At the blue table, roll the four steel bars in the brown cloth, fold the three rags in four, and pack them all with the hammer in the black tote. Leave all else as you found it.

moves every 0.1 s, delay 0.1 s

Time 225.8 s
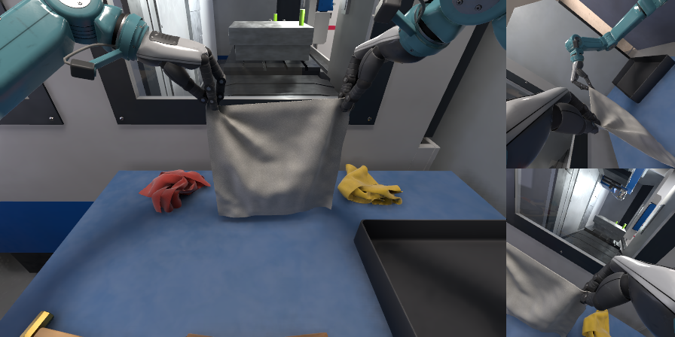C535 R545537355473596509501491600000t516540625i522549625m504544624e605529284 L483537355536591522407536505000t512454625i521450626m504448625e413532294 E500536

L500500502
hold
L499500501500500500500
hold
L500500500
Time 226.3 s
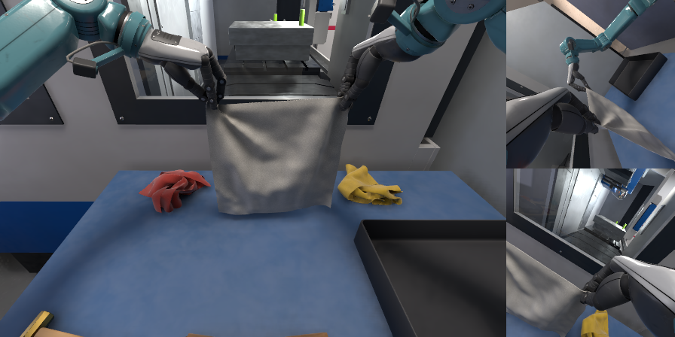C535 R545537356474596509501490600000t516540625i522549625m504544624e605529285 L483537356535591523406534508000t512454625i521450626m504448625e414531294 E500536

R500500500499500500500
hold
hold
hold
L500500500500501500500
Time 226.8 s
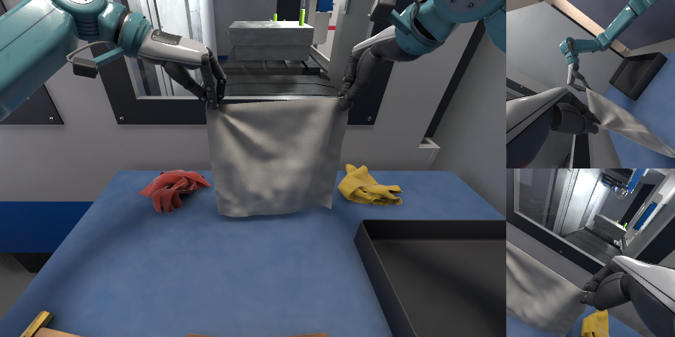C535 R545537356474596509501491600000t516540625i522549625m504544624e604529285 L483537356535591523406534508000t512454625i521450626m504448625e414531294 E500536

hold
hold
hold
hold
hold
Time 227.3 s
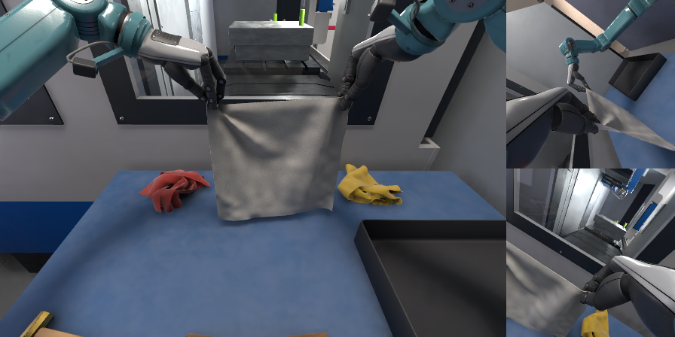C535 R545537356474596509501491600000t516540625i522549625m504544624e604529285 L483537356535591523406534509000t512454625i521450626m504448625e415531294 E500536

hold
hold
hold
hold
hold
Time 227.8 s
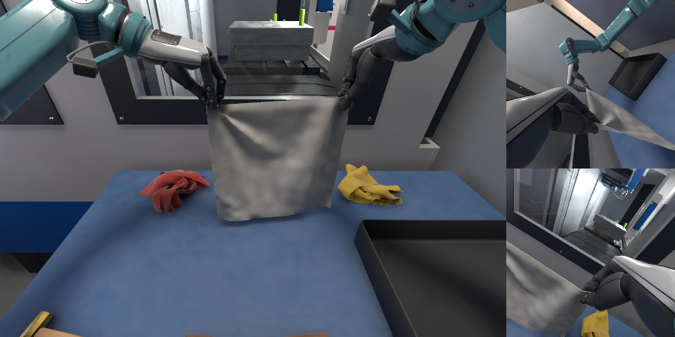C535 R545537356474596509501491600000t516540625i522549625m504544624e604529285 L483537356535591523406534509000t512454625i521450626m504448625e415531294 E500536

hold
hold
hold
R500503499 L500502499
R500506497 L500504497499500500500
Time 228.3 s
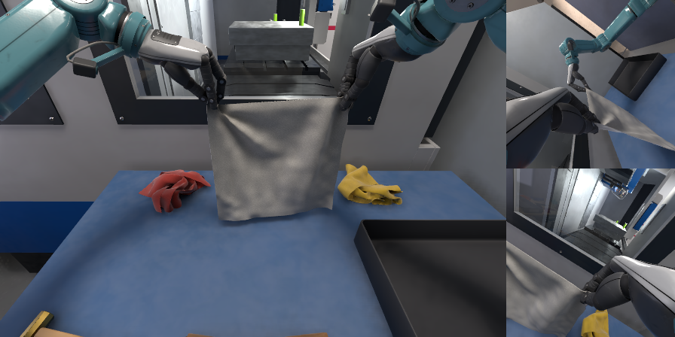C535 R544537356474596509501491600000t516540625i522549625m504544624e604529285 L483537356535591523406534509000t512454625i521450626m504448625e414532294 E500536

R501509494 L500506495498501500500e496500499
R500511491499500500500 L500508493497502500500
R501513488497500500500 L500509489496502500500
R500515485496500500500e509504494 L501511486496503500500
R500514483496500500500e509502493 L500511483496503500500
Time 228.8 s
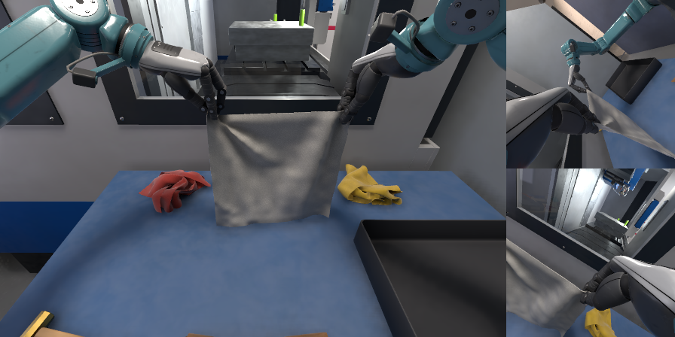C535 R545544351474596506501494600000t516540625i522549625m504544624e608532282 L483541351536592517407534510000t512455625i521450626m504448626e411534293 E500536

R500512482496500500500 L500511481496504500500
R500511480495499500500 L500510480496504501500
R500512480495499500500 L500511480496504501500
R500513481495500500500 L500512480496504500500
R500513481494500500500 L500513480497504500500
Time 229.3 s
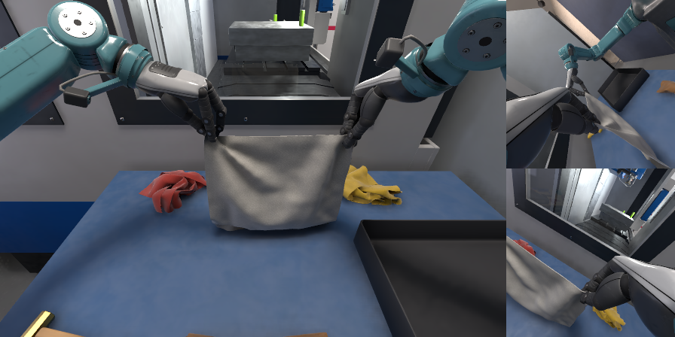C535 R545551341474597498500502600000t516540625i522549625m504544624e612534279 L483548341536593508407534513000t512455625i521450626m504448626e406539291 E500536

R500513481495500500500 L500514481497504500500
R501515482495500500500 L500515482497503500500
R500516482495500500500 L500516483497503501500
R500516483495500500500 L500516483497503501500
R500516483496500500500 L500516483497502500500e489506493
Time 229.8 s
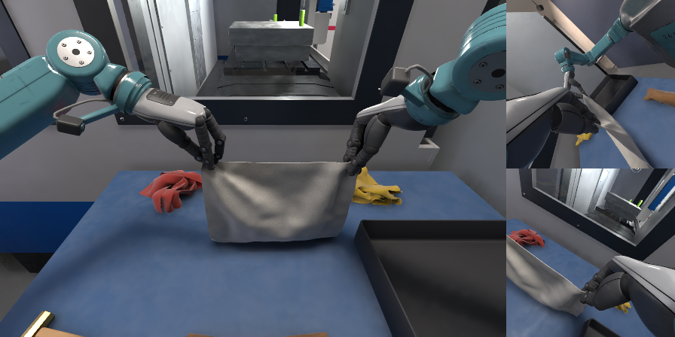C535 R545559331474596490501511599000t516541625i522549625m504544624e616538276 L483556331535594502408534517000t512455625i521450626m504448625e401545288 E500536

R500516483496500500500 L500516483497501500500
R500516483496500500500 L500516483497501500500
R500517483496500500500 L500516483497501501500
R500517484496500500500e506502493 L500517483497501501500
R500517484496500500500 L500517483497501500500
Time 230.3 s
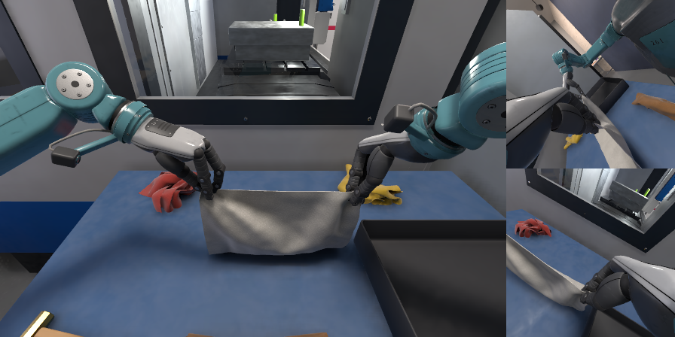C535 R545567321473595483501517598000t516541625i522549625m504544624e619540273 L483564321534594497408534517000t512455625i521450626m504448625e395548284 E500536

R500517483496500499500 L500517483497501500500
R500517483495500499500 L500517484497502500500
R500517484496500500500 L500517484497502501500
R500517484496500500500 L500517484496501501500
R500517484496499500500 L501517483496501501500
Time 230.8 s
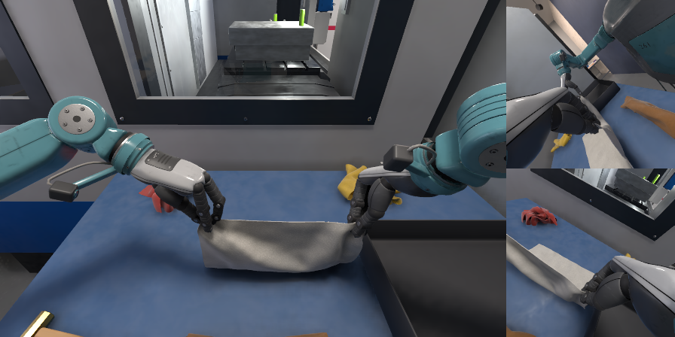C535 R545576312474594477501524597000t516541625i522549625m504544624e622543269 L483574312533594491408534517000t512455625i521450626m504448625e392553280 E500536

R500517485496500500500 L500517484497501500500
R500516486497500500500 L500515486497501500500
R500513488497500500500 L500513489497501500500
R500509491 L500509492498501500500
R500506494 L500507494
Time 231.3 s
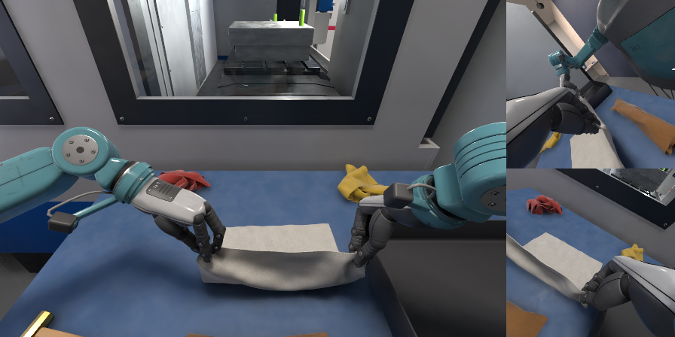C535 R544584305474592472501529596000t516541625i522549625m504544624e624546267 L483581306533593486408535517000t512455625i521450625m504448625e390557277 E500536

R500503497499500500500 L500503496499501500500
hold
hold
hold
R500500500
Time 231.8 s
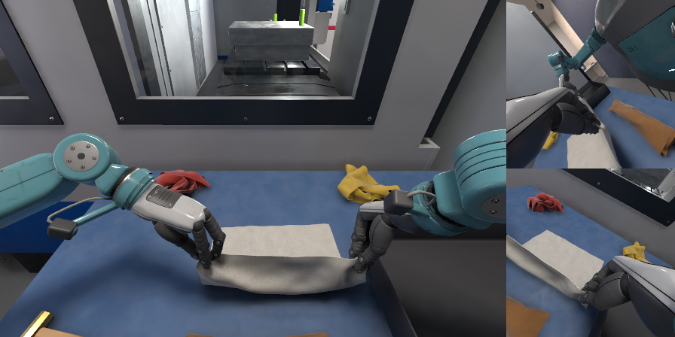C535 R544584304474592471501530595000t516541625i522549625m504544624e624546266 L483582304533593485408535517000t513455625i521450626m504449625e390557277 E500536

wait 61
R500501503 L500501503e501496502
R500502507500501500500 L500502507500501501500
R500503511 L500503511500502501500
R500504514501502500500 L500504514500503500500
R500505517501503499500 L500505517500504500500
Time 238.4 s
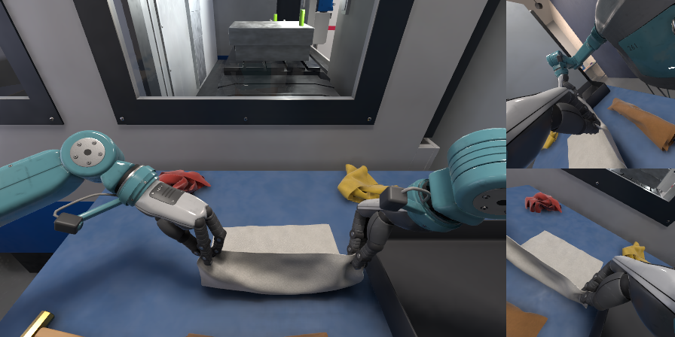C535 R545585308474592471502530595000t516541625i522549625m504544624e623547268 L483583308532594484408534519000t513455625i521450626m504449625e392557280 E500536

R501506520501503499500 L500507520500505501500
R501507522501503499500 L500508521500506501500
R500508522501503499500 L500509521501506500500
R500508521502504498500 L500509521501505500500
R500509521502504498500e492500509 L500510520500505500500
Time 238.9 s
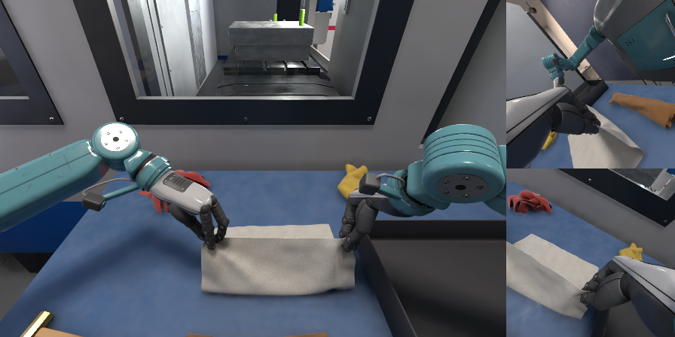C535 R545589319474593474507528596000t516541625i522549625m504544624e619549273 L483587318530594482410534528000t513455625i521450626m504449625e402559286 E500536

R500510520502503497500 L500511520501505500500
R500510520502503497500 L500512520501505501500
R500511519502503498500 L500513519502504501500
R500512519502503498500 L501513518503504500500
R499513518502503498500 L501514517504504500500
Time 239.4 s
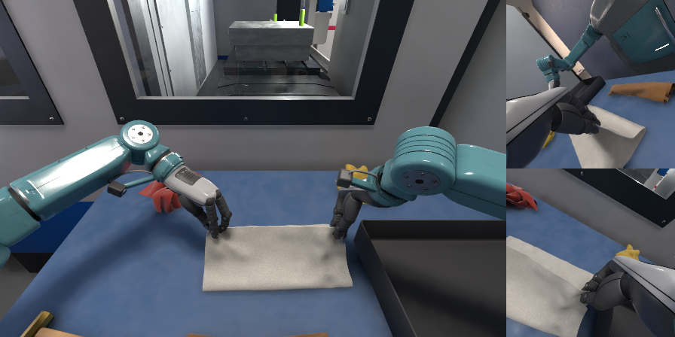C535 R545595330476595479514525596000t516541625i522549625m504544624e614551277 L483593329528594481413533536000t513455625i521450626m504449625e413560292 E500536

R500514517503504498500 L500515517504504500500
R500515516503504498500 L500516516504504501500
R500515516502503498500 L500517516504503502500
R499515515502503497500 L500517516504503502500
R500515514502503497500 L500518514503503502500
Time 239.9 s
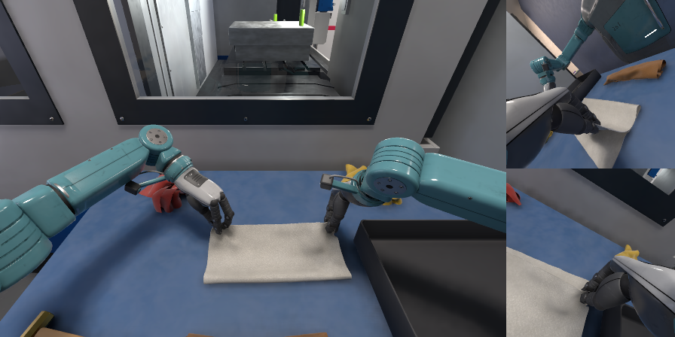C535 R545602339479596483521521596000t516541625i522549625m504544624e609554281 L483601338526595485415530544000t512455625i521450626m504449625e425560296 E500536

R500514512502503498500 L501516512502502502500
R500512510502502498500 L501513510502501502500
R499509508 L500510507501501502500
R499506505501501499500 L500507505501501502500
R500504503
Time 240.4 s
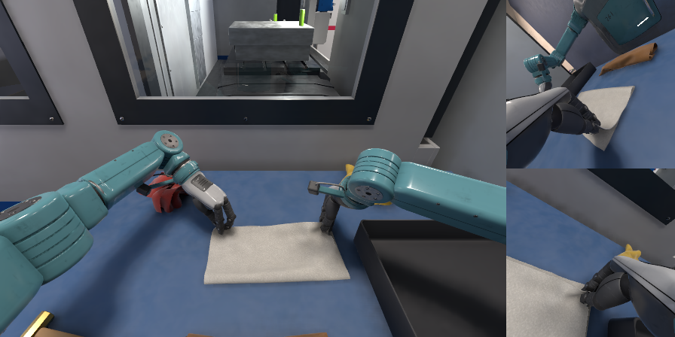C535 R545609345482598487525518595000t516541625i522549625m504544624e606557283 L483609343523596487416526548000t512455625i521450626m504449625e437559298 E500536

hold
R500500500
hold
hold
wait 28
Rt503529486i497480490m501494496 Lt506469486i497520490m500510495
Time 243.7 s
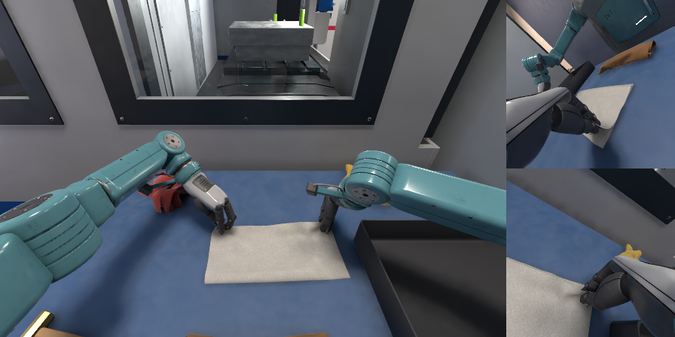C535 R545609345482598487525517595000t516541625i522549625m504544624e606557283 L483609343522597487416525548000t513455625i521450626m504449625e437559298 E500536

Rt501515493i498494497m500505499 Lt504486494i499505498m500500498
Rt500493499i500513501m499522503 Lt503511500i500489500m500487500
Rt499479500i500521500m499523502 Lt503523500i500478500m501482500
Rt499477500i500520499m500518500 Lt504522500i499480500m501485500
Rt499484500i500515499m500512499 Lt501519499i499485499m500488500
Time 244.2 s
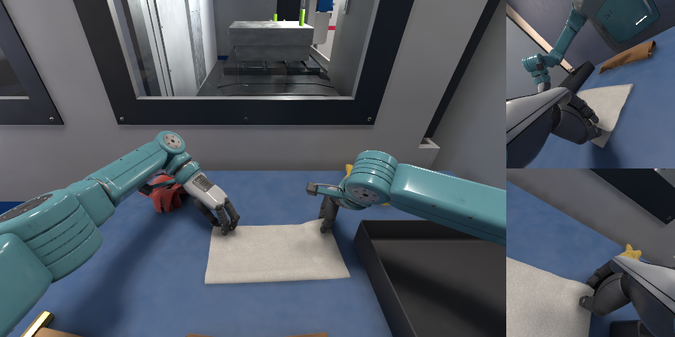C535 R545609345482598487525517595027t515525624i521568626m504567626e606557283 L483609343522597487416525548025t516472625i522432626m504433625e437559298 E500536

Rt500495500i500506500 Lt500509499i499495499
Lt499504500
Rm500501500 Lm500499500
hold
Lt500499500
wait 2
R501498501 L499499502
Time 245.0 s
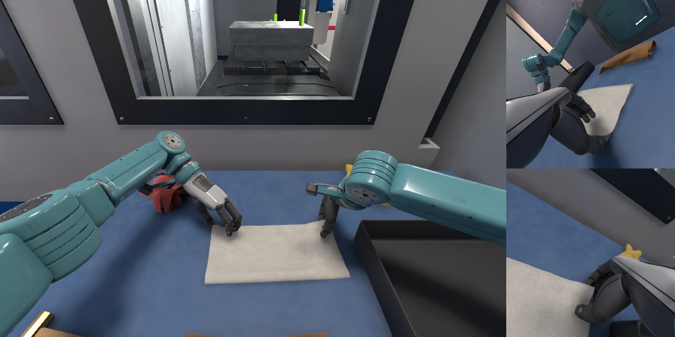C535 R545609345482598487525517595038t515520624i521574626m504574625e606557283 L483609343522597487416525548039t515480624i521427625m504426625e437559298 E500536

R501496503501499500500 L498496503
R502493505 L497493504501499501500
R502492505501498500500 L496492505501499502500
R502491506501498500500 L495491505501499502500
R503491506502498500500 L496491505501499502500
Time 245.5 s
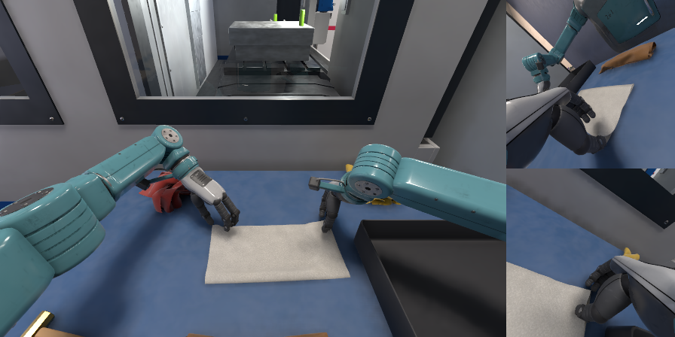C535 R546606347483598488523516596038t515520624i521574626m504574625e606556283 L481606346520597489415523548039t515480624i521427625m504426625e439556298 E500536

R502492505 L496493505501498502500
R501495503501498500500 L497495503
R501498502 L498498502
hold
hold
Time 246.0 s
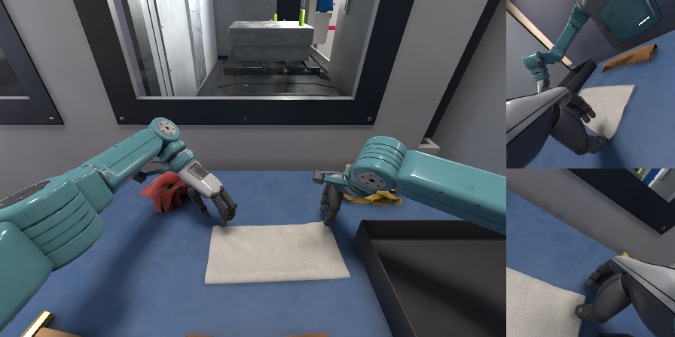C535 R547603349483598489521514597038t515520624i521574626m504574625e607555283 L480604347519598490414521546039t515480624i521427625m504426625e439554299 E500536

hold
R499499499500498499500e500495501 L501499500500499501500
R497498497501495499500 L502498500
R496496496501492499500 L504497500501498501500
R495496494501489499500 L506496500501496502500
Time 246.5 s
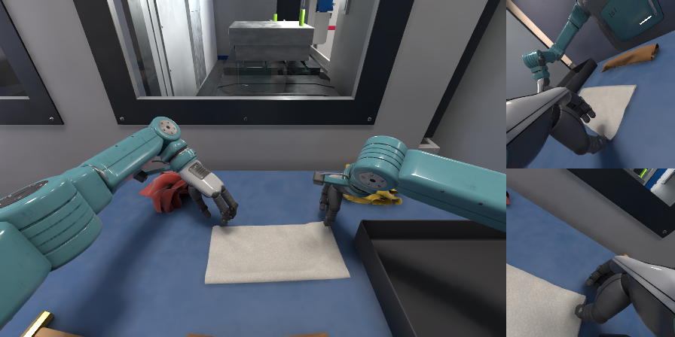C535 R546603348485598489514513598038t515520624i521574626m504574625e607553283 L481603347518598491413520545039t515480624i521427625m504426625e437554299 E500536

R494494494502486499500 L506495500501495502500
R493493492503484498500 L508494499501495502500e486497499
R492492492502483498500 L509494499501495502500e488496499
R492493492502483498500 L508494499501495502500
R492493492502482499500 L508494500501495503500
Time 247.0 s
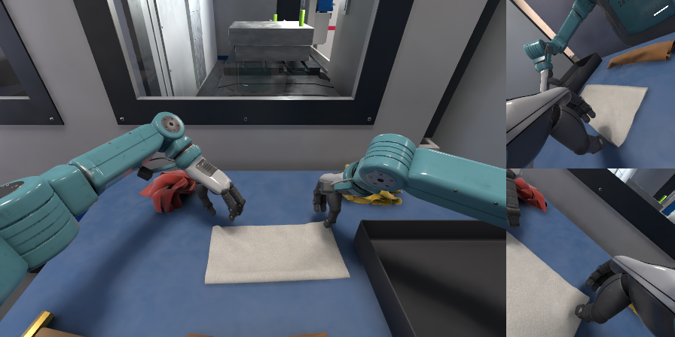C535 R542599344491599490486509599038t515520624i521574626m504574625e609552282 L485600347514599494408515537039t515480624i521427625m504426625e430554298 E500536

R492493491502482499500 L508494500501494503500
R492493491502483498500 L509494499501494502500
R491494491502483498500 L509494499501495502500
R491496491502483499500 L510496500501495502500
R491498491502482499500 L511497500501495502500
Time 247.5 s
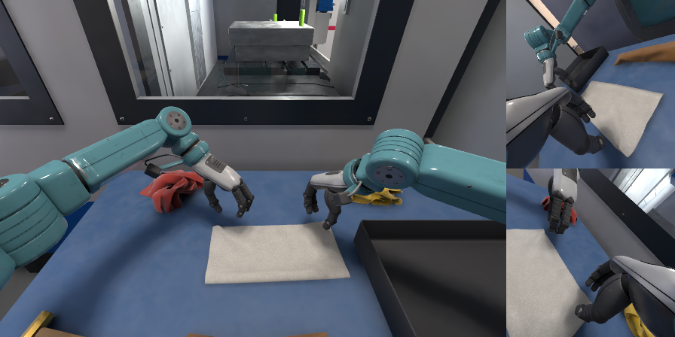C535 R538596339497600492456506589038t515520624i521574626m504574625e611551281 L489597347509600497404510528039t515480624i521427625m504426625e428552298 E500536

R489499490502482500500 L511499499500495502500
R488501489502483500500e500498500 L512501499500495501500
R488503489501483500500 L513502499500495501500
R488504489501482500500 L513503499501495501500
R488504489501482501500 L513504499501495502500
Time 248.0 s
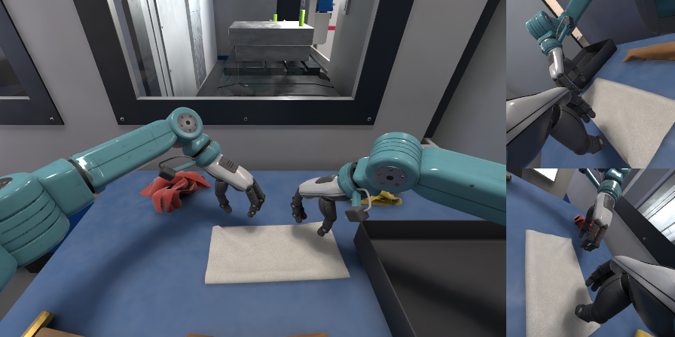C535 R532597334500600495429504570038t515520624i521574626m504574625e610551281 L496598347507600498402507519039t515480624i521427625m504426625e429552298 E500536

R488504489501482501500 L513504498500495502500
R488504489501483500500 L514503498500496501500
R487504489501483500500 L514503499500496501500
R487504489501482501500 L514504499500495501500
R487505489501482501500 L514503499501495501500e504497501
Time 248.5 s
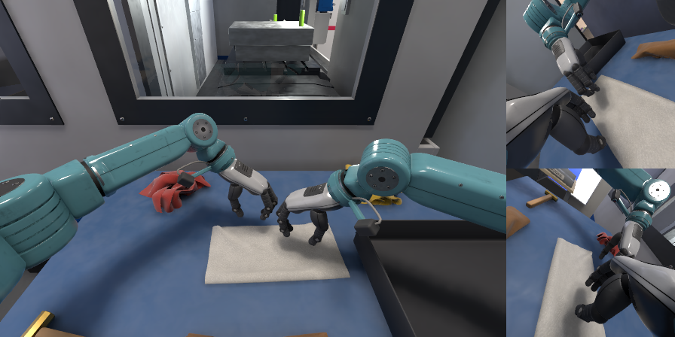C535 R525599328500600497410502544038t515520624i521574626m504574625e608554282 L503600346504600499401504510039t515480624i521427625m504426625e432553298 E500536

R487505489501483500500 L514503499501495501500e504496502
R488504488501483500500 L513503499500495501500
R488504488501482500500 L513504499500495501500
R488504489501482500500 L513503499500495502500
R489504491501485500500e491501505 L512503499501496502500
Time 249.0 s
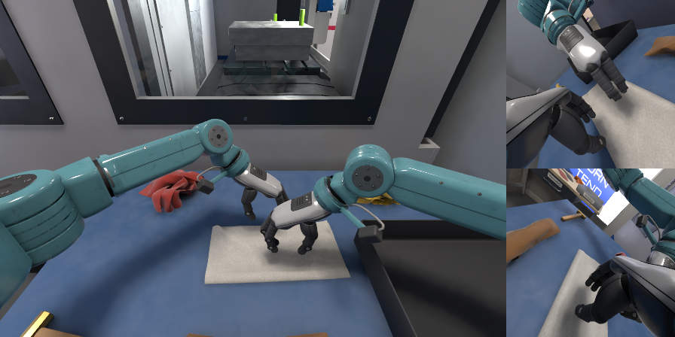C535 R518601322501600500401501513038t515520624i521574626m504574625e603556285 L510601345501600499400501501039t515480624i521427625m504426625e435551299 E500536

R491503492501488501500e493500504 L510502499501497501500
R494502494500491501500 L507502499500498500500
R496502496500493500500 L505502500500498500500
R498501498 L503501500
hold
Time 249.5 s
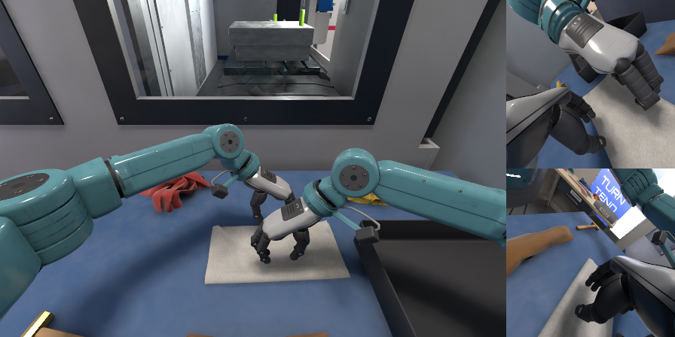C535 R515602319500600501400500497038t515520624i521574626m504574625e601557287 L513602345500600500400500497039t515480624i521427625m504426625e437551299 E500536

hold
hold
R500506500 L500505500
R499511500 L500511500
R499514500 L500514500
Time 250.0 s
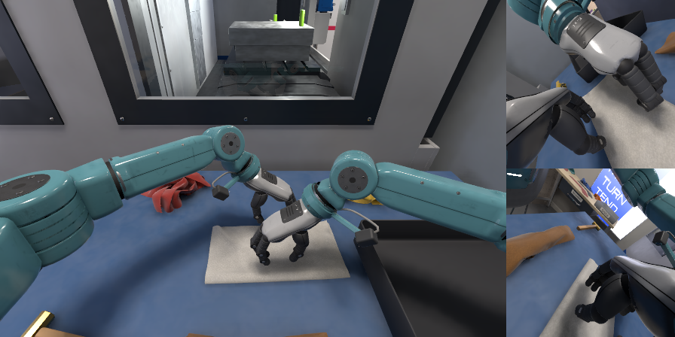C535 R515605319500600500400500497038t515520624i521574626m504574625e600558287 L514605345500600500400500497039t515480624i521427625m504426625e437553299 E500536

R499513501 L501514500
R499513500499500500500 L501513500
R499512500 L501512500
R500508500 L500508500
hold
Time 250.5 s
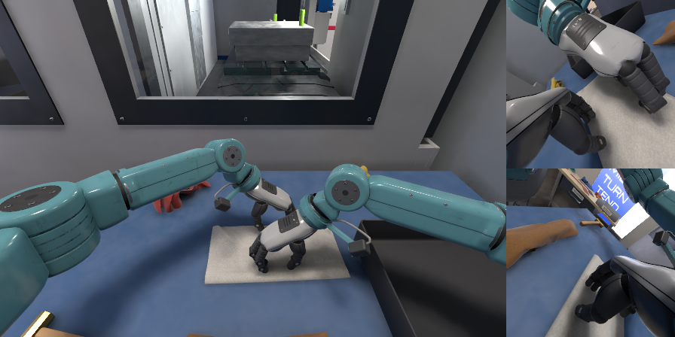C535 R515611319500600499400500497038t515520624i521574626m504574625e599561286 L514611345500600500400500497039t515480624i521427625m504426625e438556298 E500536

hold
hold
R500501500 L500501500
R500502500 L500502500
R500503500 L500503500
R500504500 L500503500
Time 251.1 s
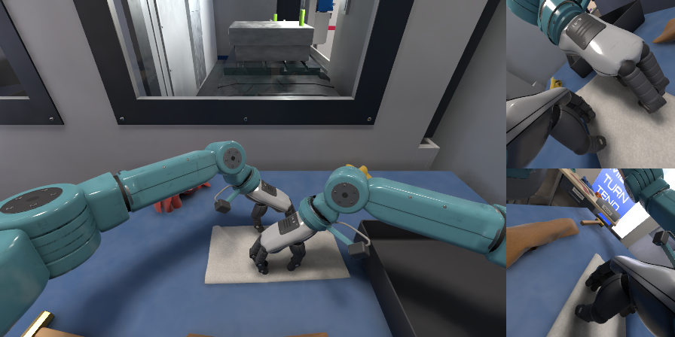C535 R515612319500600500400500497038t515520624i521574626m504574625e599561286 L514612345500600500400500497038t515480624i521427625m504426625e439557298 E500536

R500503500 L500503500
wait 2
Rt500505500i500494500m500496500 Lt500495500i500504500m500504500
R500503500 L500504500
Rt500505500i500494500m500496500
Rt500504500i500494500m500496500 L500504500499500500500t500496500i501504500m500504500
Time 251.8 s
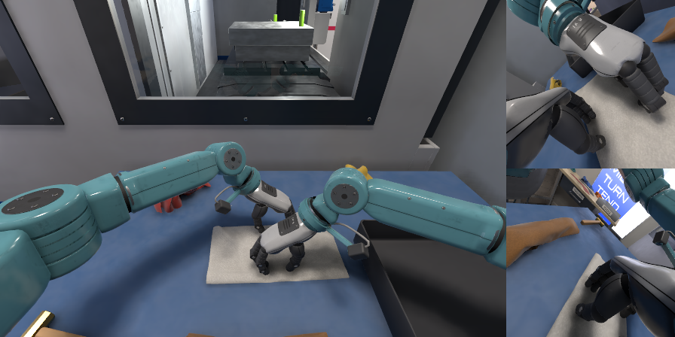C535 R515612320500600500400500497031t515523624i521569626m504570625e599562286 L514612345500600500400500497033t515477624i521430625m504430625e439557298 E500536

Rt500504500i500494500m500496500 Lt500496500
Rt500504500i500494500m500496501 Lt500495500i500504500m500504500
R501504500t500505500i500493500m500496501 Lt500495500i500504501m500504501
Rt500505500i500493500m500495500 Lt500495500m500504501
Rt500505500i500493500m500494500 Lt500495500i500505500m500504500
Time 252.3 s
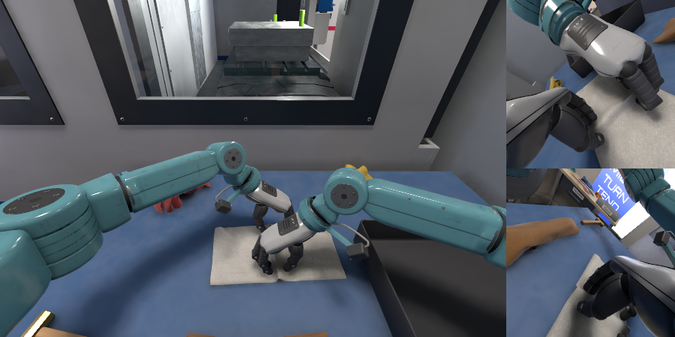C535 R515612320500600500400500497019t515528625i521561626m504564626e599562286 L514612345500600500400500497023t515473625i521435626m504435625e439557299 E500536

R501503500t500505500i500493499m500495500 Lt500495500i500507500m500505500
Rt500505500i500492499m500495500 Lt500494500i500507500m500505500
Rt500505500i500493499m500495500 Lt500494500i500506500
R501504500t500506500i500494499m500495500 Lt500493499i500507499m500504500
Rt500507500i500494499m500495500 Lt500493499i500507499m500504500
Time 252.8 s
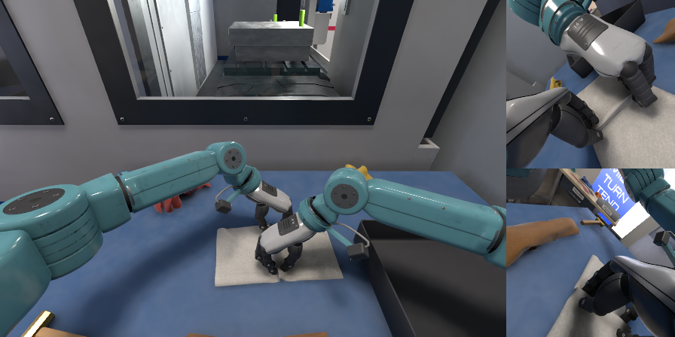C535 R515612319500600500400500497006t515533625i521553626m504555626e599562286 L514612345500600500400500497010t515467625i521443626m504441625e439557299 E500536

R501504501t500503499i500498499m500494499 Li500507499m500504500
R501504501m500494499 Lt500499500i500507499m500505500
Rt500504499i499499500m500496500 Li500503499m500505500
Rt501517495i499491497m500497498 Lt500496499i499504499m500501500
R501503500t503528490i498484493m501494496 L498505500t501484495i498510496m500504498
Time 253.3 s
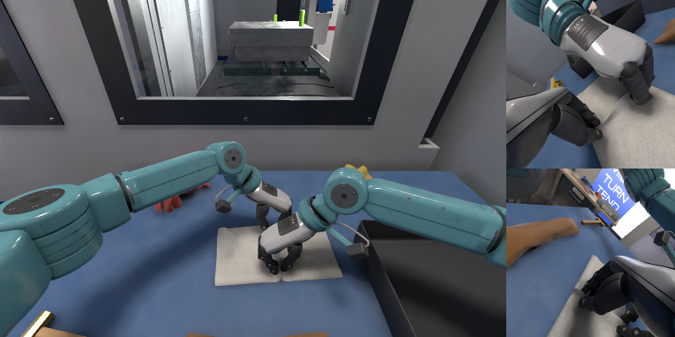C535 R515612320500600500400500497002t515534625i521552626m504550626e599562286 L514611345501600500400501497005t515467625i522449626m504445626e439557299 E500536

Rt504535485i498479490m501491494 Lt502473490i498516493m501507496
Ri497480490 Lt504466485i498521489m501510494
R500504500 Li498521490m501510495
L498504501
hold
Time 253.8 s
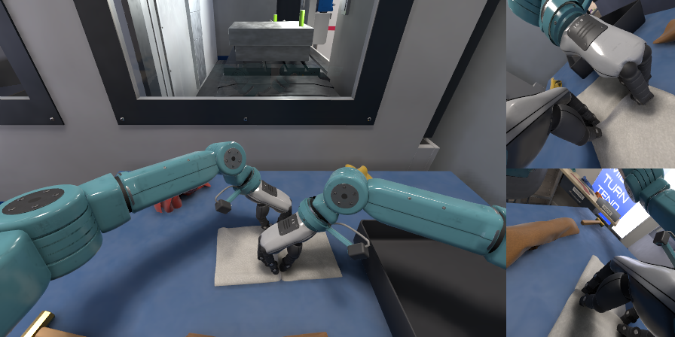C535 R515612320500600500400500497000t515537625i521550626m505552626e599562286 L514611345501600500400501497001t515464625i521450626m505445625e439557298 E500536

hold
L499505500m500511495
hold
hold
R500503500
hold
R500504500
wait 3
R501502500 L498503500
R501501500 L498502500
R500498500 L499499501500500501500
R500495500 L499496501
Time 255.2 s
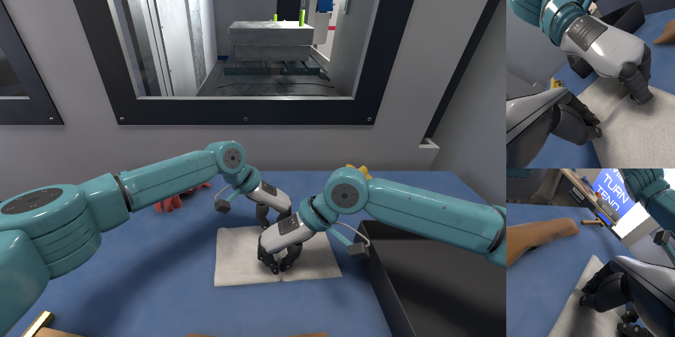C535 R515611319500600500400500497000t515537625i521550626m505553626e599561286 L514611345500600500400500497001t516463625i522450626m504446625e439557298 E500536

R501492500 L499493500
R501490500500499500500t504533485 L499492500
R500489500 L499491500i497522489
R500489500 L499490500
R500491500 L499491500500500501500
